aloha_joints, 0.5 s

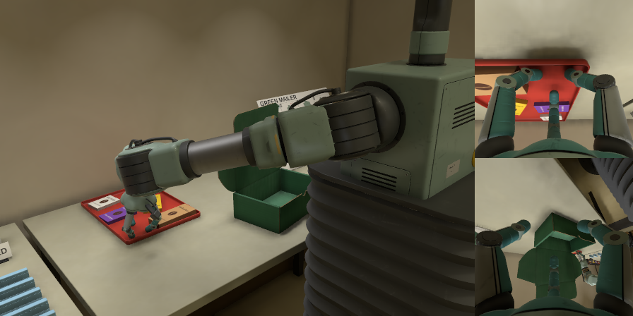R joints 50 90 -59 141 102 -65 -35, 338 -299 949, 29 38 -88, -28 91 30, 84, tips 0 -50 147, 43 25 146, -43 25 147. L joints 71 42 -87 71 91 -74 -6, 634 326 802, 28 0 -96, -48 86 -14, 41, tips 0 28 146, 24 -16 146, -26 -14 146. Torso joints 366. Base. Camera -340 762 1367, 72 -60 -33, -65 -76 -3
[1.244, 0.727, -1.510, 1.241, 1.589, -1.300, -0.097, 0.29, 0.000, 0.028, 0.146, 0.024, -0.016, 0.146, -0.026, -0.014, 0.146, 0.877, 1.579, -1.023, 2.455, 1.786, -1.139, -0.614, 0.59, 0.000, -0.050, 0.147, 0.043, 0.025, 0.146, -0.043, 0.025, 0.147, 0.366, 0.000, 0.000, 0.000]

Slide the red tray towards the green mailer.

[1.208, 0.902, -1.550, 1.608, 1.532, -1.346, 0.131, 0.33, 0.000, 0.033, 0.149, 0.029, -0.014, 0.148, -0.026, -0.015, 0.146, 0.878, 1.580, -1.023, 2.458, 1.787, -1.140, -0.612, 0.59, 0.000, -0.050, 0.146, 0.043, 0.025, 0.147, -0.043, 0.025, 0.147, 0.366, 0.000, 0.000, 0.000]
